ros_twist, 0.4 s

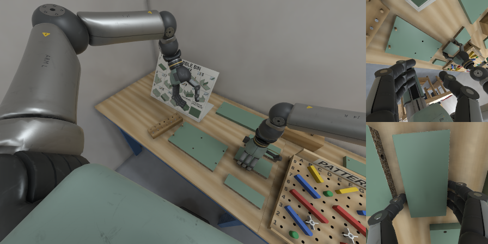R 516 -128 18, 0 -1 -100, -98 21 0, 83, tips 0 -53 145, 23 48 147, 0 48 147, -23 48 147. L 548 204 234, -26 -52 -81, 32 -84 44, 49, tips 0 35 145, 23 -32 147, 0 -32 147, -23 -32 147. Base. Camera 125 34 636, 57 27 -77, 43 -90 0

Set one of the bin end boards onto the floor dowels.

right_twist: {linear: {x: 0.000, y: 0.000, z: -0.001}, angular: {x: 0.00, y: 0.00, z: 0.00}}
right_gripper: {position: 0.064}
right_thumb: {thumb_x: 0.000, thumb_y: -0.001, thumb_z: 0.000}
right_index: {index_x: 0.000, index_y: -0.001, index_z: 0.000}
right_middle: {middle_x: 0.000, middle_y: -0.008, middle_z: 0.000}
right_ring: {ring_x: 0.000, ring_y: -0.007, ring_z: 0.000}
left_twist: {linear: {x: 0.047, y: -0.151, z: 0.010}, angular: {x: -0.07, y: -0.39, z: -0.52}}
left_gripper: {position: 0.043}
left_thumb: {thumb_x: 0.000, thumb_y: 0.011, thumb_z: 0.004}
left_index: {index_x: 0.000, index_y: 0.002, index_z: 0.003}
left_middle: {middle_x: 0.000, middle_y: -0.001, middle_z: 0.002}
left_ring: {ring_x: 0.000, ring_y: 0.000, ring_z: 0.002}
cmd_vel: {linear: {x: 0.000, y: 0.000}, angular: {z: 0.000}}
